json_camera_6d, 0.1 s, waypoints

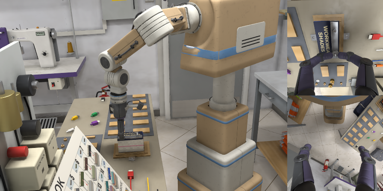R 159 -481 1411, 6 93 37, -79 27 -55, 126, tips 0 -74 146, 0 74 147. L -80 155 1090, 5 92 38, 4 38 -93, 10, tips 0 14 130, 0 -13 130. Base. Camera 623, -6 -92 -38
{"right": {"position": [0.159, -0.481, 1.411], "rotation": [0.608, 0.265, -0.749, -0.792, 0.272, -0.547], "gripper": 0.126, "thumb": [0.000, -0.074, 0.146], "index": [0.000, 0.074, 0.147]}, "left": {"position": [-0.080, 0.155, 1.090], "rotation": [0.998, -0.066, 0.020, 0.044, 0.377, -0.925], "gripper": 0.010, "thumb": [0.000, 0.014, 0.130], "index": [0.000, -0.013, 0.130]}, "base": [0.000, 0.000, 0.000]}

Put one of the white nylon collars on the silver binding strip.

{"right": {"position": [0.159, -0.481, 1.410], "rotation": [0.608, 0.266, -0.748, -0.792, 0.271, -0.547], "gripper": 0.126, "thumb": [0.000, -0.074, 0.146], "index": [0.000, 0.074, 0.147]}, "left": {"position": [-0.080, 0.154, 1.090], "rotation": [0.997, -0.072, 0.033, 0.058, 0.373, -0.926], "gripper": 0.000, "thumb": [0.000, 0.012, 0.129], "index": [0.000, -0.009, 0.129]}, "base": [0.000, 0.000, 0.000]}
